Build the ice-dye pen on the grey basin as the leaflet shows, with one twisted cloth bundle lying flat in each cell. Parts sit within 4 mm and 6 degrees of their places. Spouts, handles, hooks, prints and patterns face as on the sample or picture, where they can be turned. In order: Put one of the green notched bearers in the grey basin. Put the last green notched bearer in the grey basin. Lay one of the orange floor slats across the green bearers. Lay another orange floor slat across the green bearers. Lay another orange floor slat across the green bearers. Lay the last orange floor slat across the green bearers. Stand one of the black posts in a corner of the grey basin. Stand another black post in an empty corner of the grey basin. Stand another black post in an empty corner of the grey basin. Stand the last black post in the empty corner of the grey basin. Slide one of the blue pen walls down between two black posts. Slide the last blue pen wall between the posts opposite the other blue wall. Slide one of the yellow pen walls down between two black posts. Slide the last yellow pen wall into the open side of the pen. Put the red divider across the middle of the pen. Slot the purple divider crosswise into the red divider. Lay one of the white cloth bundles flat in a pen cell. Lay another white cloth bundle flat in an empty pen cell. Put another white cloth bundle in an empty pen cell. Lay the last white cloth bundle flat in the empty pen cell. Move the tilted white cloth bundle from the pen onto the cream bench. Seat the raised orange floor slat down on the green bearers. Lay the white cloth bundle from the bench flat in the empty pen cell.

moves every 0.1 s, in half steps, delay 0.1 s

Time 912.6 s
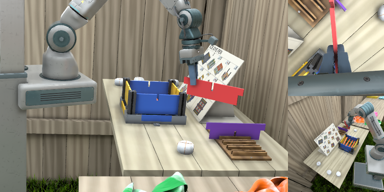C516 R552591604518598489446501416005e482491653

R429486623500552500500
R431490623500552502500
R429492623500550502500
R428496621500550500500
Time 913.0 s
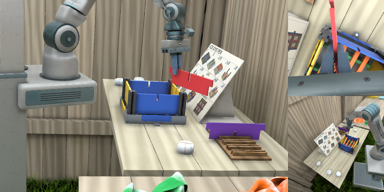C516 R537589628513598485420501440005e467484671

R429500623500548500500
R430510621498544500500e430508581
R434522617498542500500e436518583
R443534596500534500500e455524571
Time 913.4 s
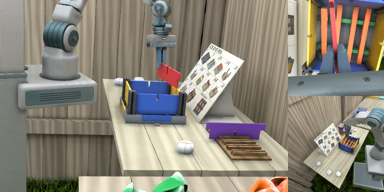C516 R523590653508598481405502469005e451483686

R461546567500526500500e482524551
R480540535500514500500e500520532
R493524515
hold
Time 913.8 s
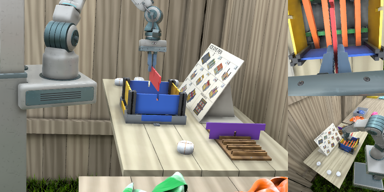C516 R516598665505598480401502484005e446488697

hold
hold
hold
hold
R502508500
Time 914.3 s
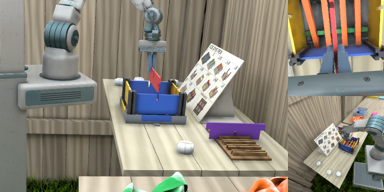C516 R516598665505598480401502484005e446488698

R502516502500500502500
R502524500
R500528500
R500538500
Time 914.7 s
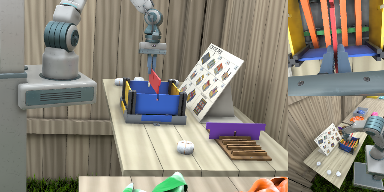C516 R516601665504598481401501484005e448489699

R498546500
R500542500
R500530500
R500526500
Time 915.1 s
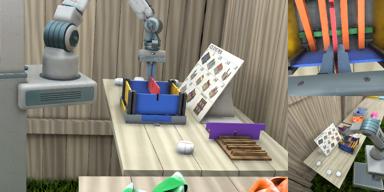C516 R516609665504598480401501484005e453492700

R500528500
R500528498
R500520500
R500512500
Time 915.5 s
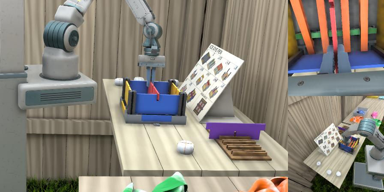C516 R516614665504598480401501484005e457495701

hold
R500504500
hold
hold
R500504500500500500517
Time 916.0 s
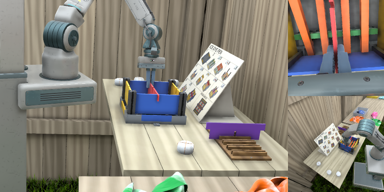C516 R516615665504598480401501484005e458495701

hold
hold
hold
R500484500
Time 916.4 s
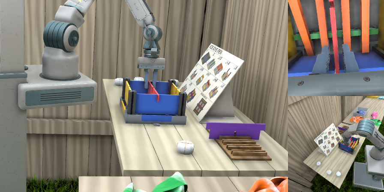C516 R516616665504598480401501484022e458495702

R500460500
R504438498
R507428489500498500500
R526438468500486500504
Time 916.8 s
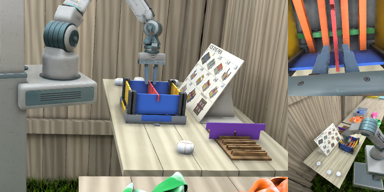C516 R516609665504598481401501484022e454492700

R548458438502470502500
R570478411506456504500
R581492396508446503500
R585500392508440503500e588502410
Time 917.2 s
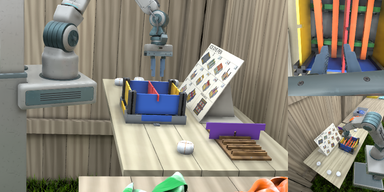C516 R525600655506598483406500466026e457487690

R585506392508436503500e588514412
R585512392506434506500e588524408
R583514392506432506500e585532404
R580514390506432506500
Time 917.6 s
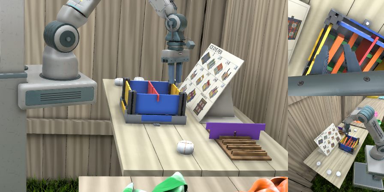C516 R542601633509599491428500430026e475489671

R581516392506432506500
R580520390505432508500
R580524390503434508500
R579530392500438506500
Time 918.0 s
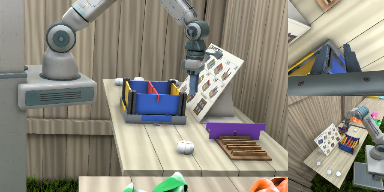C516 R558604611506600499468500405026e491499652

R575536396500442504500
R564540411500452504500
R547542434500466504500
R529534462500480502500
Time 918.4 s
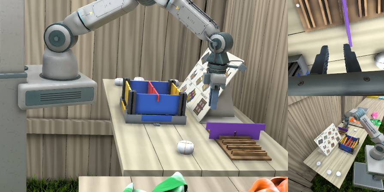C516 R572611591501600500507500400026e503517634

R513518485
hold
hold
R518502505
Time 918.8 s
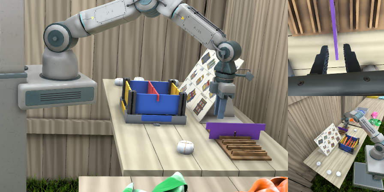C516 R576615586500600501516501401026e507524628

R539506507
R555516508
R555524508
R540534505
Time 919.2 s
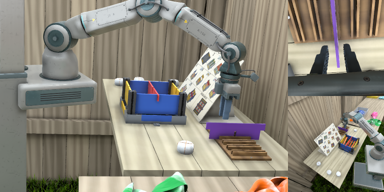C516 R582616587500600500516500401026e509530627

R522540504
R506542502
R502536502
R500524500
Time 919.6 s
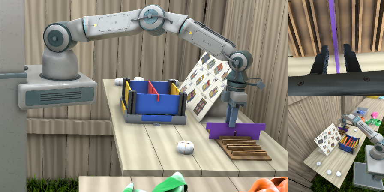C516 R588624588500600500516501401026e512541625

hold
hold
hold
hold
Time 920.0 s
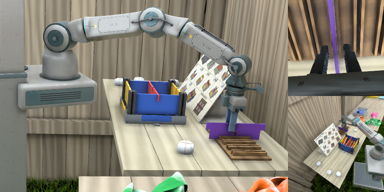C516 R588627588500600501516501401026e513542625

R500500500498500500474
hold
hold
hold
R500486500
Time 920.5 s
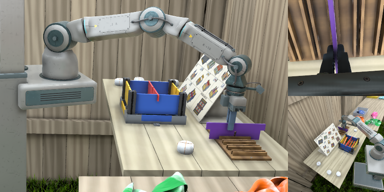C516 R588627588500600500516500401005e513542626

R500460500
R498428502
R496400504e487450511
R479392516e478422528
